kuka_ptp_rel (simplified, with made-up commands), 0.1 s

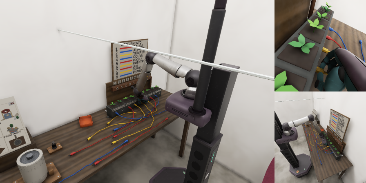R joints -1 79 -2 77 106 -38 -15, 610 -115 35, 26 -1 -97, -5 -100 0, 1, tips 17 36 105, 18 58 107, 6 45 63, -10 43 56, -22 42 51. Torso joints 830. Base. Camera -372 907 834, 65 -63 -43, -69 -72 3

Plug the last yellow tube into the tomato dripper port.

PTP_REL {A1 -0.05, A2 0.10, A3 0.17, A4 -0.28, A5 0.16, A6 -0.23, A7 -0.20}
GRIP(0.0)
